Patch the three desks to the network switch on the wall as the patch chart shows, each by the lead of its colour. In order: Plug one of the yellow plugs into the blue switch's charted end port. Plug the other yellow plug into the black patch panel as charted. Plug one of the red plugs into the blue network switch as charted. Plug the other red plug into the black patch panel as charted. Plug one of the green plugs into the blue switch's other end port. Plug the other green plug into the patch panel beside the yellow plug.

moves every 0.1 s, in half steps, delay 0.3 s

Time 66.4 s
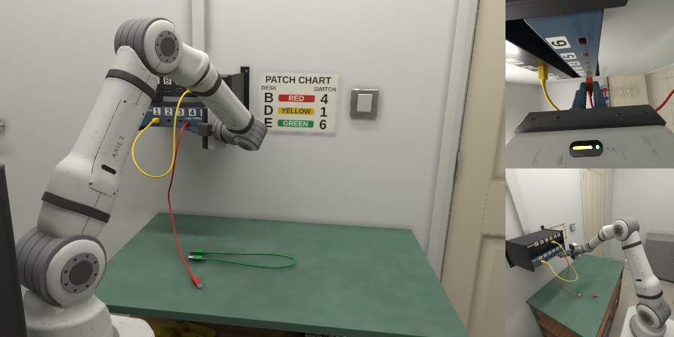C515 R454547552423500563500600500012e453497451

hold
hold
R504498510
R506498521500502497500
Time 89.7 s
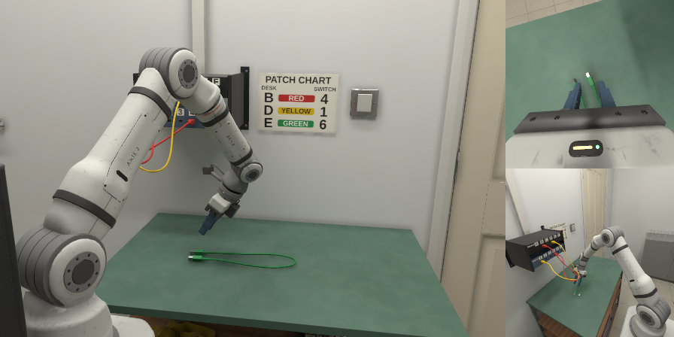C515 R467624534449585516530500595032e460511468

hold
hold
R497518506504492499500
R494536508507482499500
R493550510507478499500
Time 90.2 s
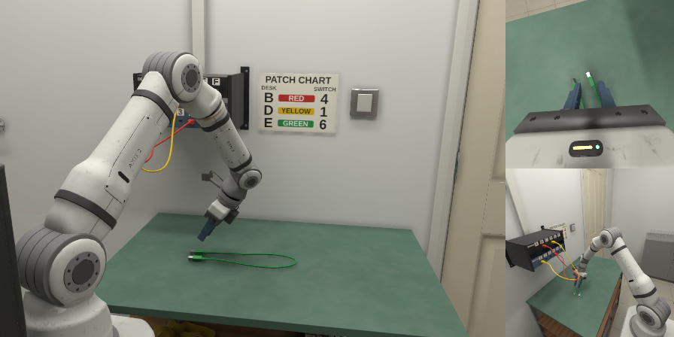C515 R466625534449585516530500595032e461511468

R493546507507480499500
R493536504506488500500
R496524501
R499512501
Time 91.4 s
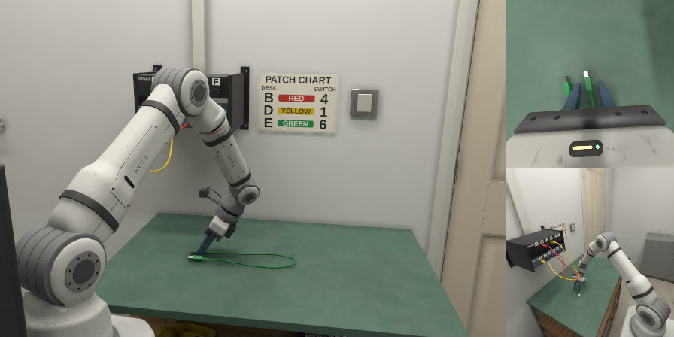C515 R464638536448584513515494599032e463519475

hold
hold
R500500500500500500468
hold
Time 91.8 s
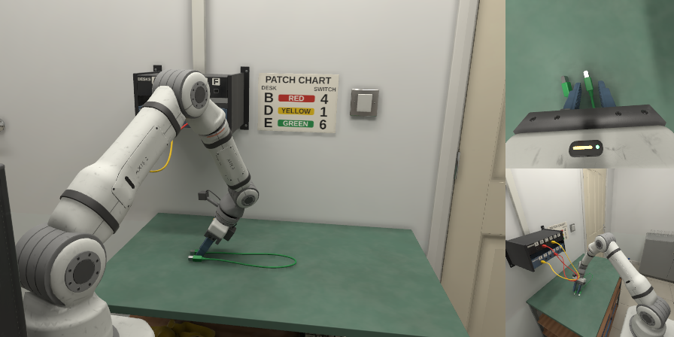C515 R464639536448584513515494599032e463520476

hold
hold
hold
hold
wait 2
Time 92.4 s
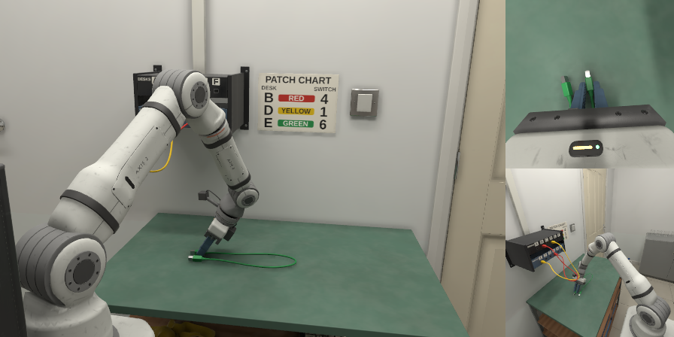C515 R464639536448584513515494599013e463520476

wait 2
R500478500501502501500
R503456500498504504500
R509436497495512510500
R514432495490518515500
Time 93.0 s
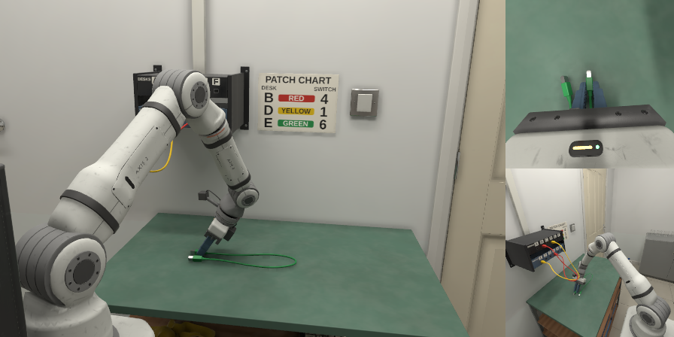C515 R464639536448584513515494599012e463520475

R520434492487524521500
R520440489485524525500
R520448489484526526500
R522450491484526526500
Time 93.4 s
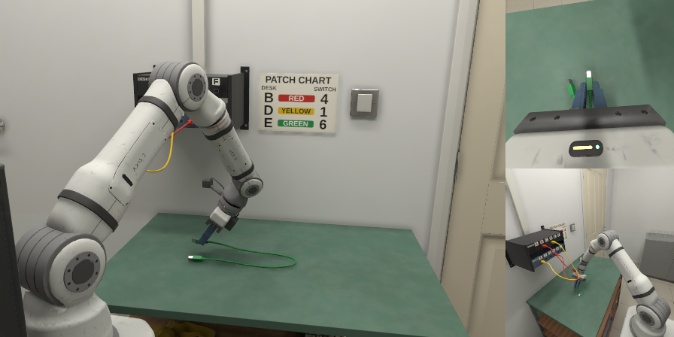C515 R466627536443581514525500597012e464515470

R524454491484526524500
R524456488485524525500
R524456488484524526500
R527456488484522526500
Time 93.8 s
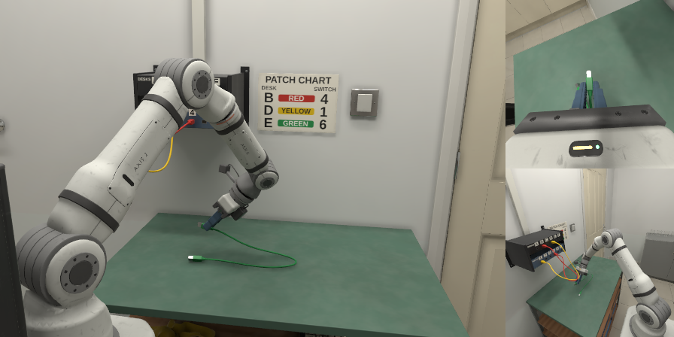C515 R470616534432571518541517590012e468514466

R527456488484522526500
R529454487484522526500
R529452487482522528500
R530452485483522529500
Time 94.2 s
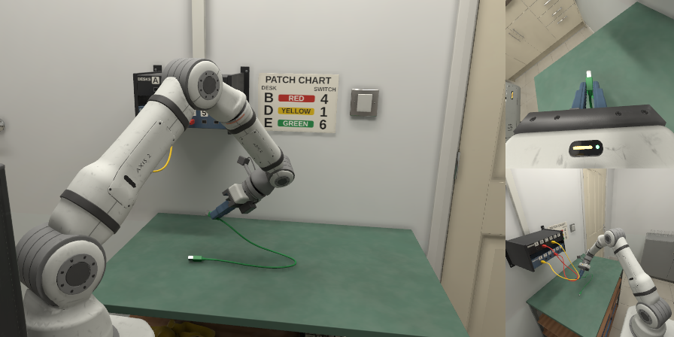C515 R476607531423560522550535579012e472515463

R529450487485522528500
R527446488484522526500
R519438491484522526500
R511434495484522526500
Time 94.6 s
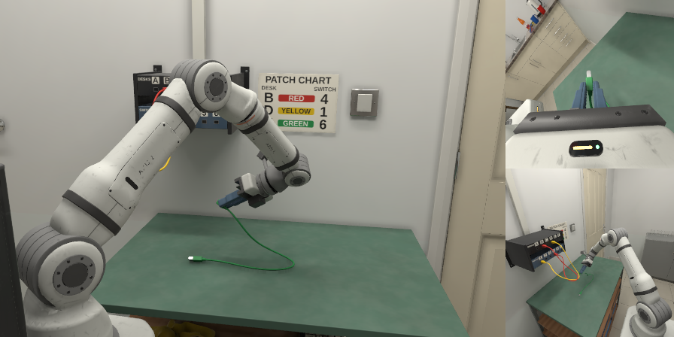C515 R482598528417547528553554566012e477515459

R499432501482522528500
R487432507483520529500
R480434513483520529500
R475438518483520529500
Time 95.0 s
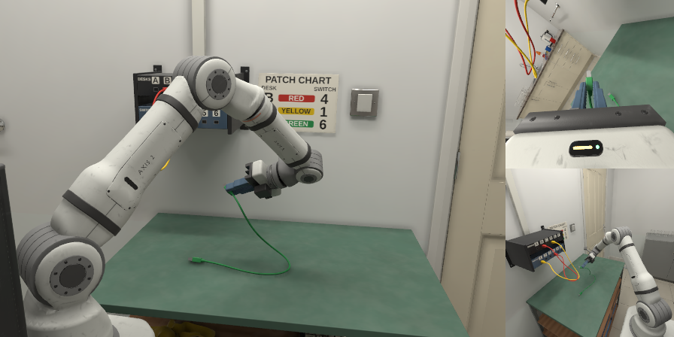C515 R485585527414536537551570550012e477512454

R474440519482520528500
R475442520482520528500
R475444520482520528500
R475446523482520528500
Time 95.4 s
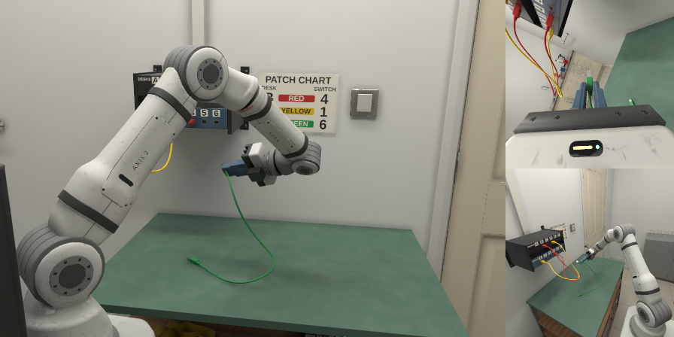C515 R481572530414523546541585534012e472507451

R477446525482518528500
R481448526483518529500
R483450529483516529500
R485454533483516529500
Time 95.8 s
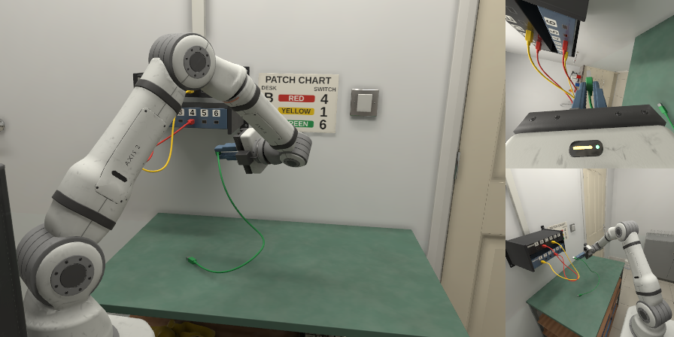C515 R476561534418513555527595517012e466502449

R489460541486514524500
R493468545489510521500
R498480545494506514500
R502490540497504508500
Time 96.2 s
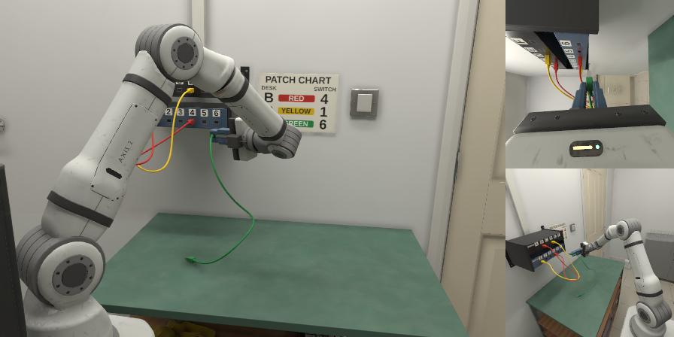C515 R473551540423504563508600504012e462499448

R502496523
hold
hold
hold
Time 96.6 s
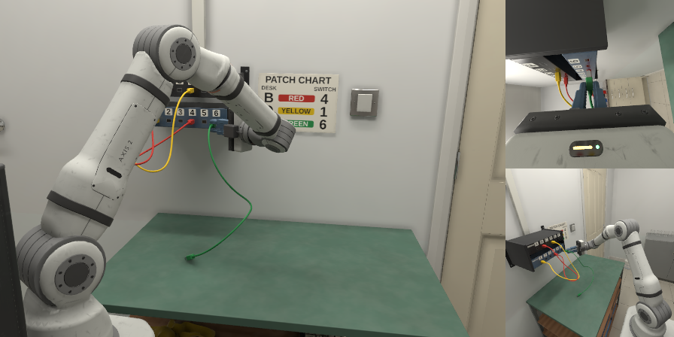C515 R472547548425500566500600500012e462501450

hold
hold
hold
hold
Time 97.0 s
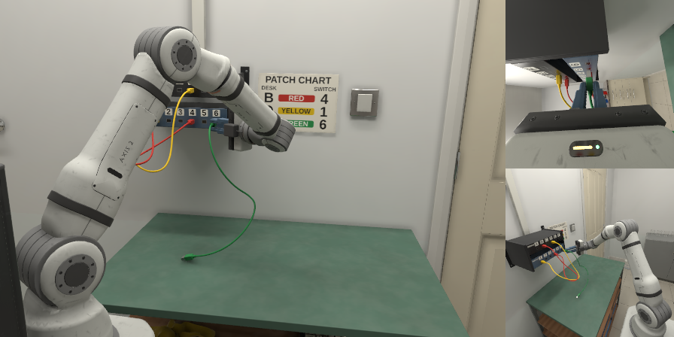C515 R472547549425500566500600500012e462501451

hold
hold
hold
hold
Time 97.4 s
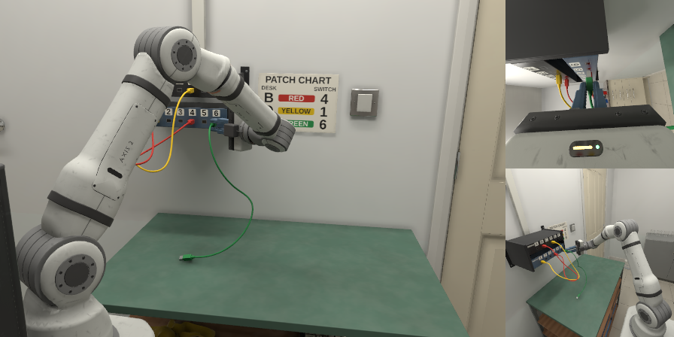C515 R472547549425500566500600500012e462501451

hold
hold
hold
hold
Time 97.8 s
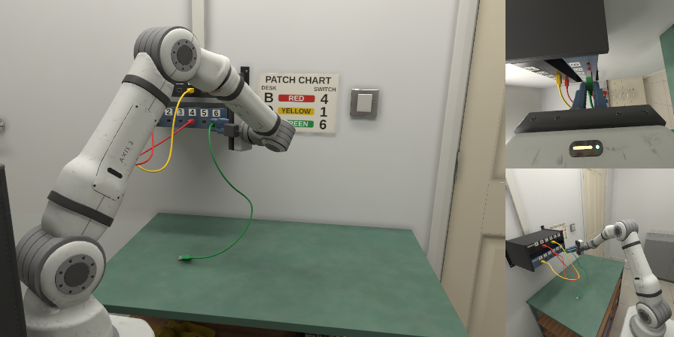C515 R472547549425500566500600500012e462501451

hold
hold
hold
hold
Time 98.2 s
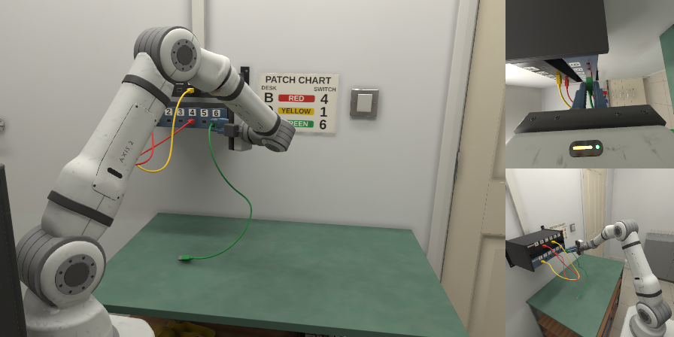C515 R472547549425500566500600500012e462501451

hold
hold
hold
hold
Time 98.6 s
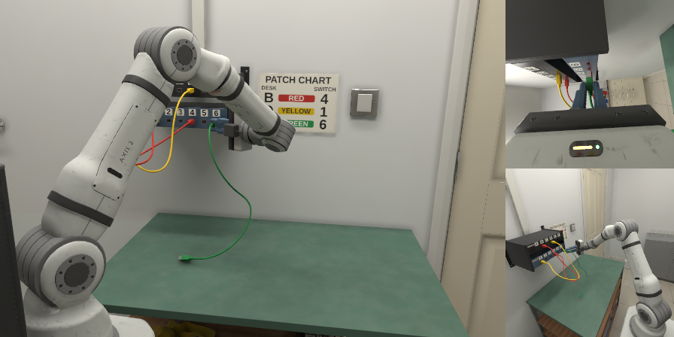C515 R472547549425500566500600500012e462501451

hold
hold
hold
hold
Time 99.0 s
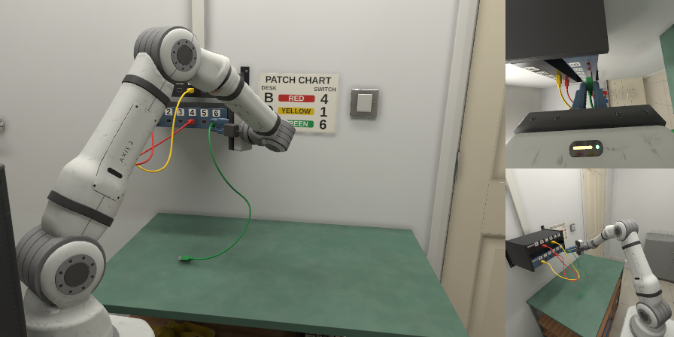C515 R472547549425500566500600500012e462501451

hold
hold
hold
hold
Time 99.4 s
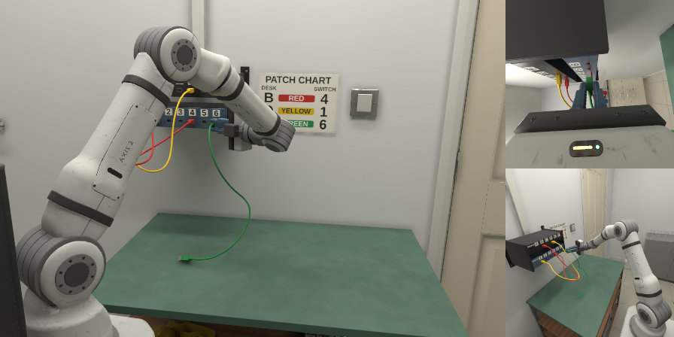C515 R472547549425500566500600500012e462501451

hold
hold
hold
hold
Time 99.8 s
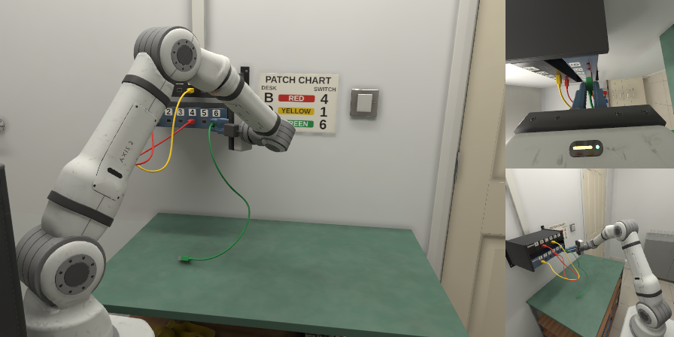C515 R472547549425500566500600500012e462501451

hold
hold
hold
hold
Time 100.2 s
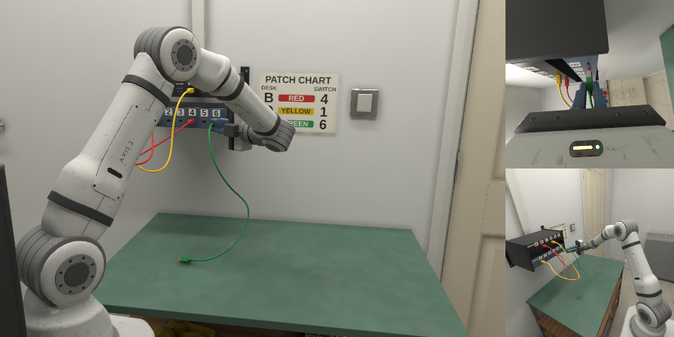C515 R472547549425500566500600500012e462501451

hold
hold
hold
hold
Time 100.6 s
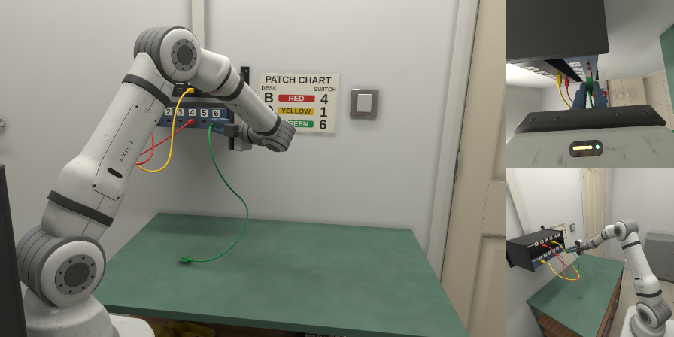C515 R472547549425500566500600500012e462501451

hold
R501498510
R502498517
R502500520
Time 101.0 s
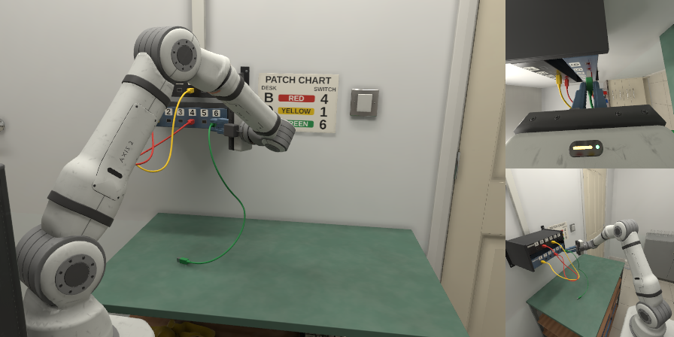C515 R472547549425500566500600500012e462501451

R501502516
R500500511
R498498513
R500498514
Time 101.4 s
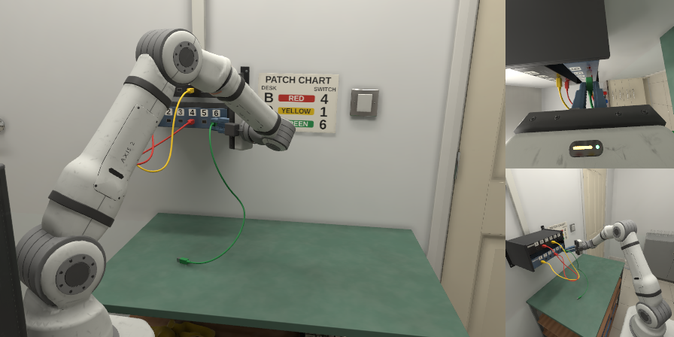C515 R473547552425500566500600500012e463502453

R500500514
R498500510501502499500
hold
R498500504
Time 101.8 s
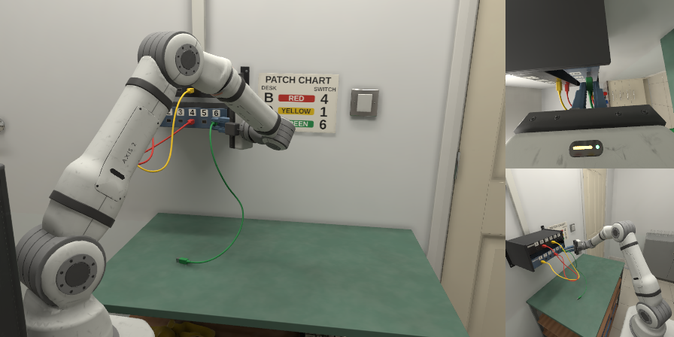C515 R473547555425500566500600499012e463503454

hold
hold
R501500510
R501500516500500500500
R502500523
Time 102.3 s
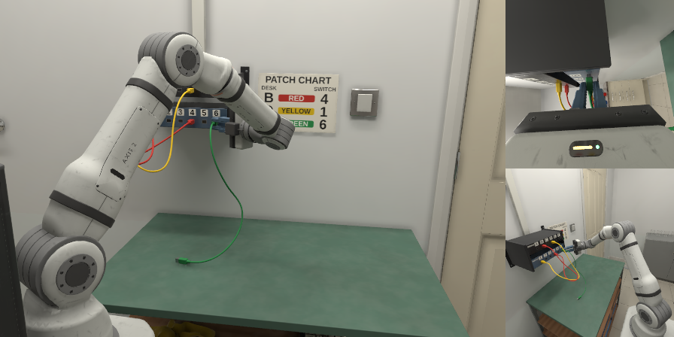C515 R473547555425500566500600500012e463503454

R503500524
R502500523
R502500523
R502500523500508500500
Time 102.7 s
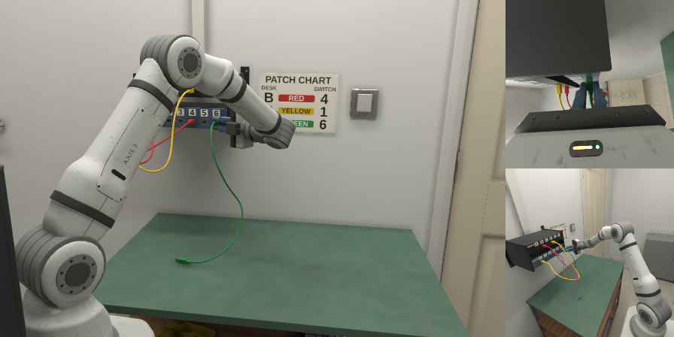C515 R473547556424500565501600500012e464505456

R501500524500510500500
hold
R501500521
hold
